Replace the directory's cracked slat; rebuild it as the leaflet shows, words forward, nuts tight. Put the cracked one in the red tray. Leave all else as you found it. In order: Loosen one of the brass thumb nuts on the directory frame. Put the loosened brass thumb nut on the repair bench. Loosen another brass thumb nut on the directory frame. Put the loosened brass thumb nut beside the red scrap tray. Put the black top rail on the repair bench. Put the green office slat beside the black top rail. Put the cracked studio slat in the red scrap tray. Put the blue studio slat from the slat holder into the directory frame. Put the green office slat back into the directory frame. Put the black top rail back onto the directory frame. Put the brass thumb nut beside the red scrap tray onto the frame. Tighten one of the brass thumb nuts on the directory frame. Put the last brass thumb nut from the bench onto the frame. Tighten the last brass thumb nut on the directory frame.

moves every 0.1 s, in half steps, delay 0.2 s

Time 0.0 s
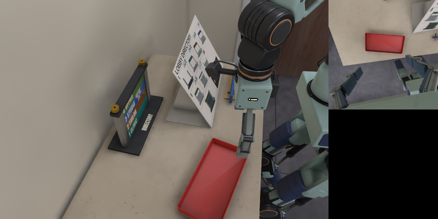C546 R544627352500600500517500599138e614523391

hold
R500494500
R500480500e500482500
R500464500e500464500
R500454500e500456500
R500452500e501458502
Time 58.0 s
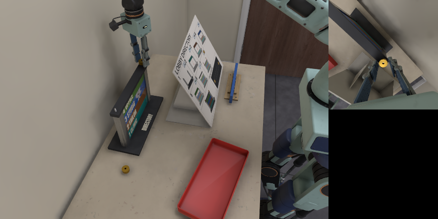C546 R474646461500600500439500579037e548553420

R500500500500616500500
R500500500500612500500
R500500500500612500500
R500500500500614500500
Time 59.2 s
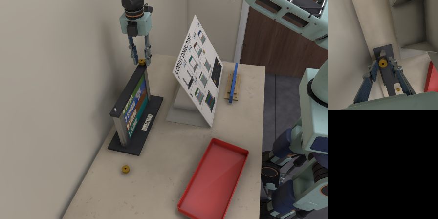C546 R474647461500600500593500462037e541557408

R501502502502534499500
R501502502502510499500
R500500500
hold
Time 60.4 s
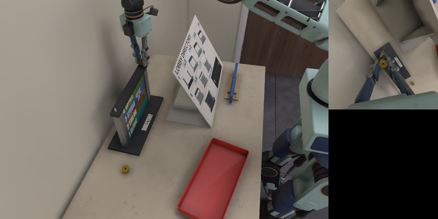C546 R474647461500600500586500449025e540557407

R500498500499386498500
R502496499499384498500
R502496499499384498500
R502496499499386498500e508496514
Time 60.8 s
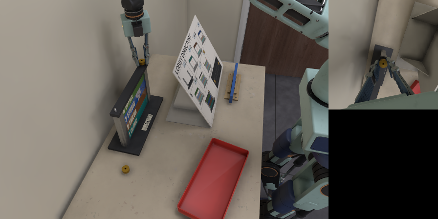C546 R474647461500600500594500534025e543555411

R502496499499386498500
R502496499499384498500
R502494499499384498500
R502494499500384500500
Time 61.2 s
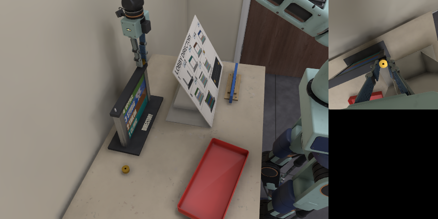C546 R474647461500600500534500594025e545553415

R502494499500384500500
R502494499500386500500
R502494499500384500500
R502494499500388500500
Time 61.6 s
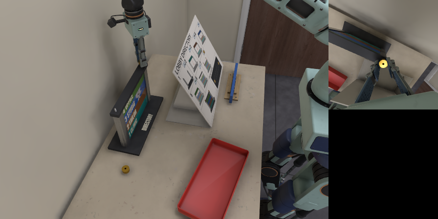C546 R474647461500600500450500586025e547552419

R502494499500410500500
R500500500500436500500
R500502500500464500500
hold
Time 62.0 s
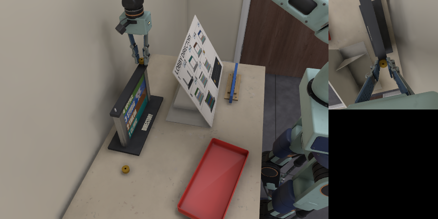C546 R474646461500600500403500523025e550552424

hold
hold
R501482497
R503464494
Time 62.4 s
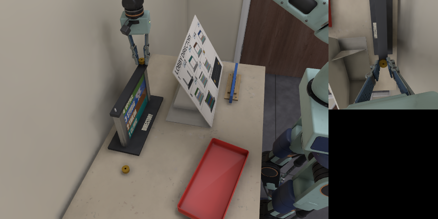C546 R474646461500600500400500508025e550552424

R516460475500502500500
R528468452e524444466
R537480427499504498500
R539492410499506498500
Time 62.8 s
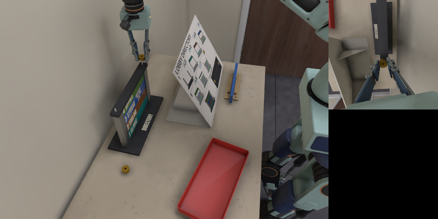C546 R476640459500600500400500508025e552547423

R537502402499508498500
R534508401499508498500
R534514401499508498500
R536518404499510498500
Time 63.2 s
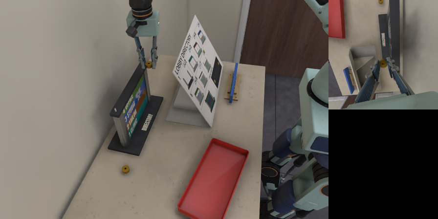C546 R484638440500600500401500513025e559534412

R544526409500510500500
R549536416500508500500
R559544429499508498500
R564552442497508499500
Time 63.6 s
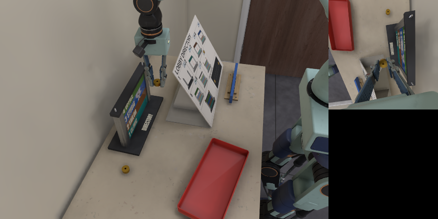C546 R492643419500600501402500520025e564527402

R567564456497508499500
R568570469500508500500
R564578478500508500500
R557584487500508500500
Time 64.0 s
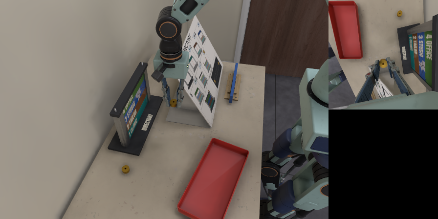C546 R505655406500600500403500526025e567524397

R547592494499508498500
R537594497
R524596498500502500500
R515592498
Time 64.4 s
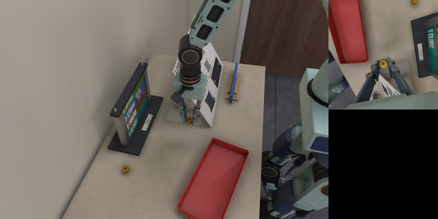C546 R518673403500600500405500532025e561528397

R506574499
R500550500
R500534500
R500524500
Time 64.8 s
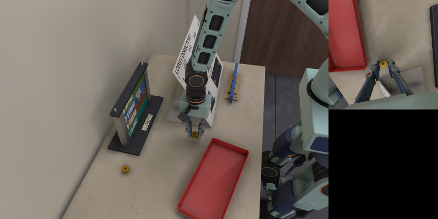C546 R521693402501600500405500533025e549540399

R500512500
hold
hold
R500500500500500500517
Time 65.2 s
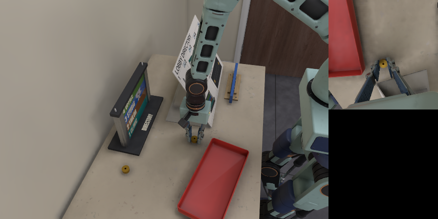C546 R521699402500600500405500533025e546545399

hold
hold
hold
hold
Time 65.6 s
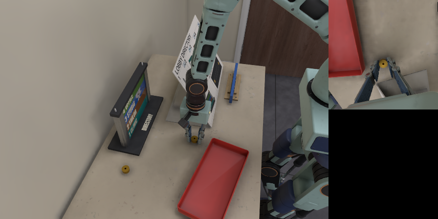C546 R521699402500600500405500533033e546545399

hold
R500482500
R500462500
R500440500
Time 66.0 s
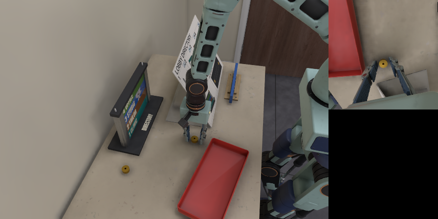C546 R521698402500600500405500533042e546545399

R499426503e547444490
R493414504
R489404504500500500503
R483400510
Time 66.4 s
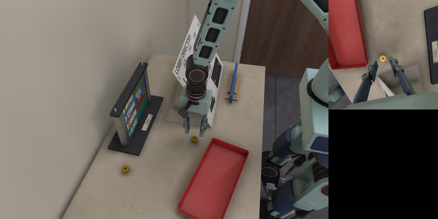C546 R521684403500600500406500533042e553535398

R477402513499498498500
R465404515
R456410520
R447418525
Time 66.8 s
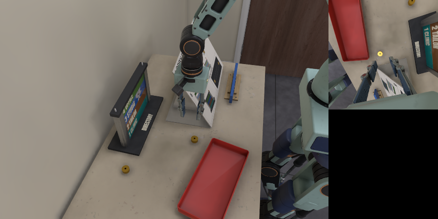C546 R517662404500600500405500532045e567523397

R437424530500498500503
R427438534
R420446537502498499500
R415460540
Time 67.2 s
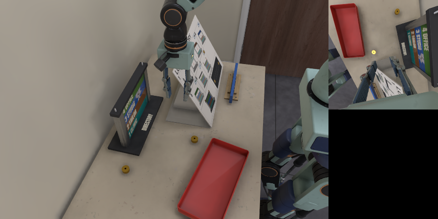C546 R505644410499600500405500531048e573520397

R411470542500498500500
R408480544
R408488544500498500503
R411496542501498502503
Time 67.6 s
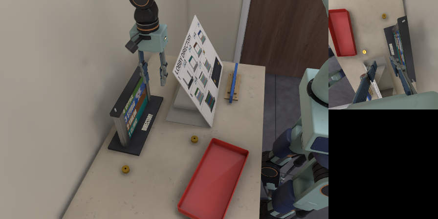C546 R486635419501600500405501530048e564526401

R418502538
R439508529
R462512519
R482508508
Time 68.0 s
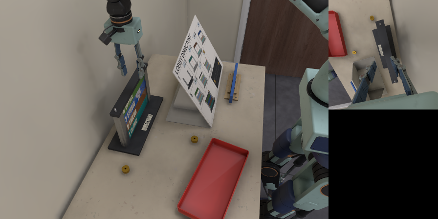C546 R468634428501600500404501529051e551541407

hold
hold
R500500500
hold
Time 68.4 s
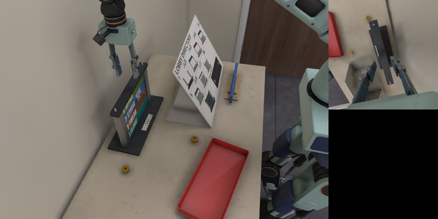C546 R465636430500600500404500529051e547547408

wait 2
R500516500
R501532502
R501542502
R501544502e489514497
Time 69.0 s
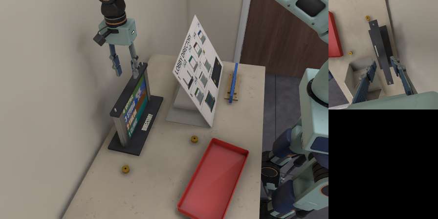C546 R464637430500600500404500529051e547547408

R500542500
R499536498
R502528499
R502522499
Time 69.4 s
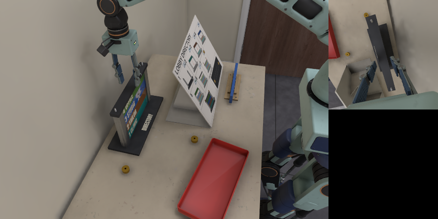C546 R464646430500600500404500529051e545550408

R500510500
hold
R500500500500500500460
R500500500500500500460
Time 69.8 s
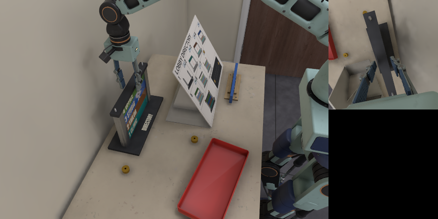C546 R465651430500600500404500529051e544551408

R500500500500500500460
R500500500500500500460
R500500500500500500467
hold
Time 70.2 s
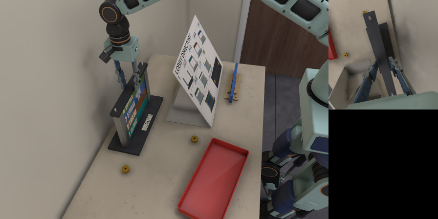C546 R465651430500600500404500529033e544551408

hold
hold
hold
hold
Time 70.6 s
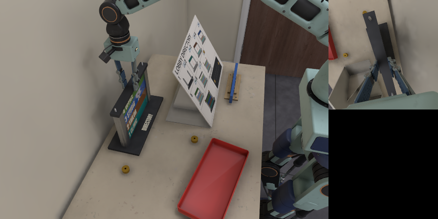C546 R465651430500600500404500529031e544551408

R500480500
R500458500
R502442495
R506442485
R513458458
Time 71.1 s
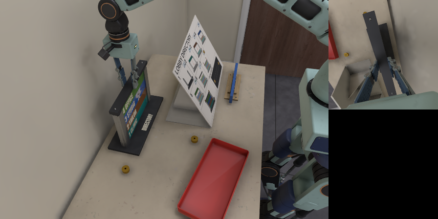C546 R465647430500600500404500529031e545550408

R524480432
R531500412
R533516404
R534536405
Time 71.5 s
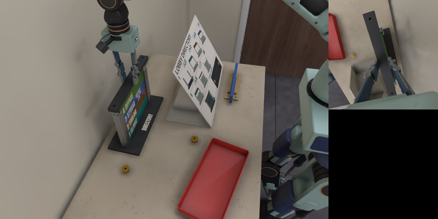C546 R467638421500600500404500529031e549542403

R533552411
R528568423
R523582435
R519594448
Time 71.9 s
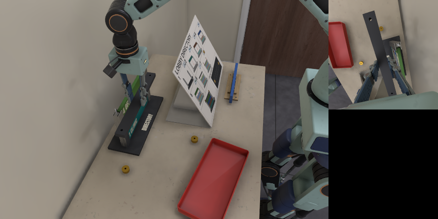C546 R475645401500600501404500529031e553536395

R514596463
R512602473
R508604482498500501500e463552486
R505602488
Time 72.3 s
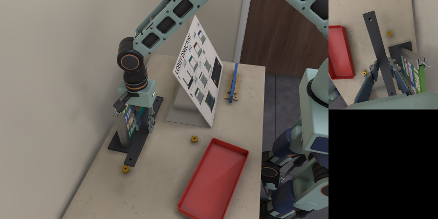C546 R479666389500600501404500529031e547542390

R502598492
R501580497
R502556499
R500536500
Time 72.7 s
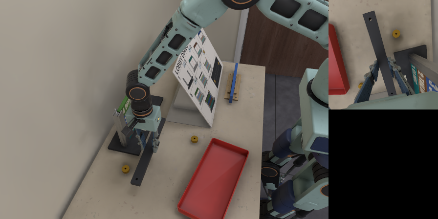C546 R480689386501600500404501529031e539555388

R500526500
hold
hold
R500504500500500500519
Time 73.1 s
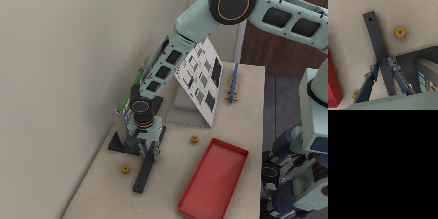C546 R480698386500600500404500529031e536561388

hold
hold
hold
hold
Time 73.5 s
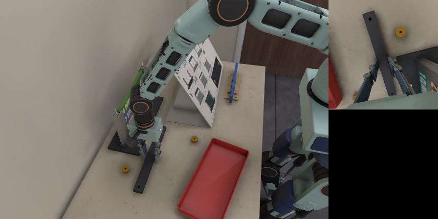C546 R480699386500600500404500529040e536562387

hold
R503482501
R501460502
R498436501
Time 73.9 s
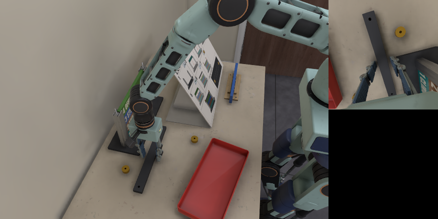C546 R480699386500600500404500529050e536562387

R497422504500500500496
R496408509
R494402515499500498494
R491398521
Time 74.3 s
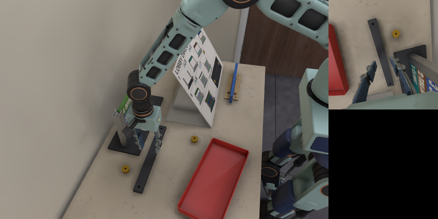C546 R480684386499600500404499529046e540553388

R489402529502500499497
R484410541
R479414553500500500497
R476428568
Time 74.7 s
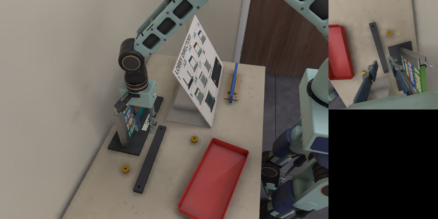C546 R478661392500600500404499529040e548541391

R471440580499500498497
R470458585e490516531
R466472592
R467486589
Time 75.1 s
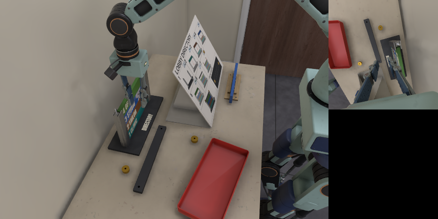C546 R472646407500600500404500529034e551538397

R470496585
R477506565
R486512540
R494508517
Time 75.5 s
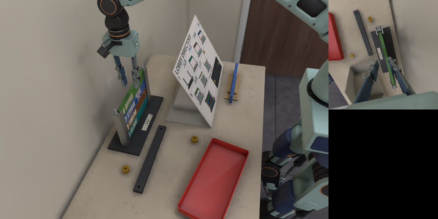C546 R466643426501600499404501529034e547546406

hold
R500500500
hold
hold
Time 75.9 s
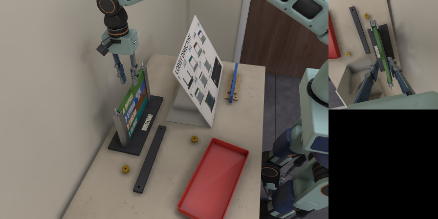C546 R465645430500600500404500529034e545549408

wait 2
R500518500
R500536500
R500544500
R500542500
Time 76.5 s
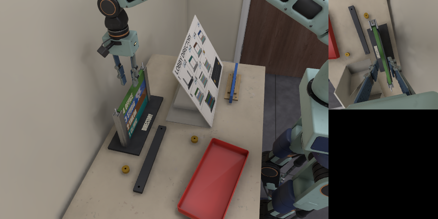C546 R465647430500600500404500529034e545550408

R502536499
R500528500
R500514500
hold
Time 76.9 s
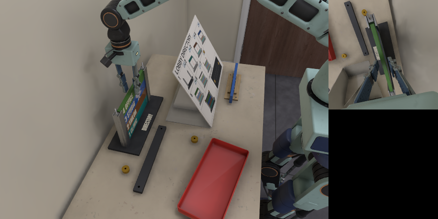C546 R465656430500600500404500529034e543553409

hold
hold
R500500500500502500466
hold
